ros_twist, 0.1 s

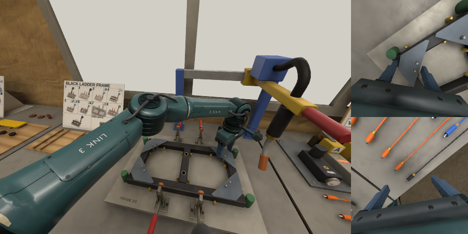R 192 -496 73, 1 0 -100, -50 -87 0, 110. L 499 -126 64, -1 -1 -100, -71 71 0, 62. Base. Camera 117 17 462, 83 16 -54, 19 -98 0

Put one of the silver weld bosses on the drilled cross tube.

right_twist: {linear: {x: 0.000, y: 0.000, z: 0.000}, angular: {x: 0.00, y: 0.00, z: 0.00}}
right_gripper: {position: 0.110}
left_twist: {linear: {x: 0.002, y: 0.120, z: 0.081}, angular: {x: 0.00, y: 0.00, z: -0.38}}
left_gripper: {position: 0.062}
cmd_vel: {linear: {x: 0.000, y: 0.000}, angular: {z: 0.00}}
